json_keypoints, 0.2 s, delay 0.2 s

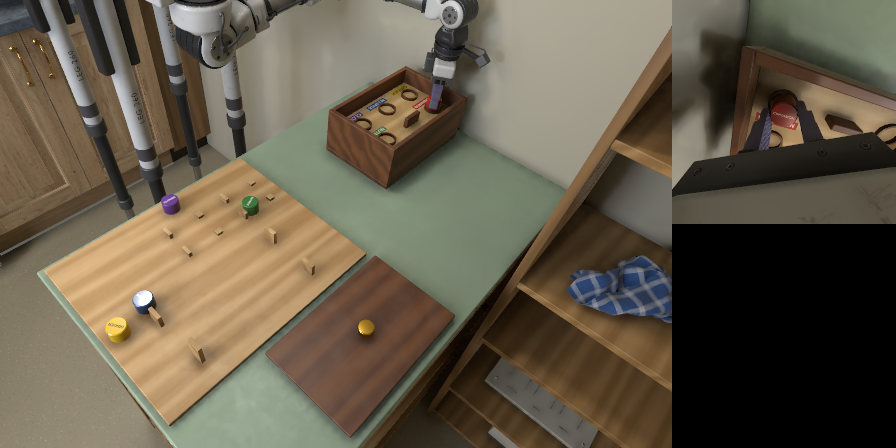R 661 353 115, 0 0 -100, 45 -89 0, 35. Base. Camera 1053 -613 770, -37 54 -76, 78 62 7
{"arm": {"points": [661.6, 353.3, 235.1, 648.9, 377.8, 115.2, 673.4, 329.0, 115.1]}, "base": [0.0, 0.0, 0.000]}

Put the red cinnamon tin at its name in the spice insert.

{"arm": {"points": [661.3, 352.8, 232.5, 645.1, 383.8, 112.6, 676.8, 321.8, 112.4]}}
